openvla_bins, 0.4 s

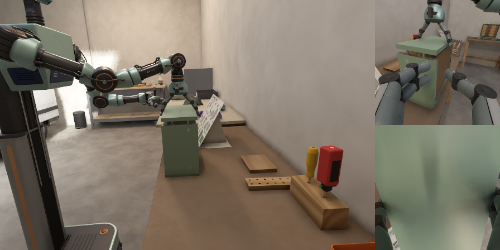R -38 -58 1033, 5 96 27, -100 5 -1, 126, tips 0 -82 140, 12 83 141, -12 83 141. L -162 -120 1273, 38 29 -88, -92 13 -36, 21, tips 0 20 146, 12 -19 147, -12 -18 147. Base. Camera 458, -4 -97 -25

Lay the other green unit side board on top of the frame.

129 125 127 128 128 128 255 128 111 121 128 143 121 128 143 121 162 114 76 159 156 142 43 128 128 128 128 128 128 128 128 128 128 128 128
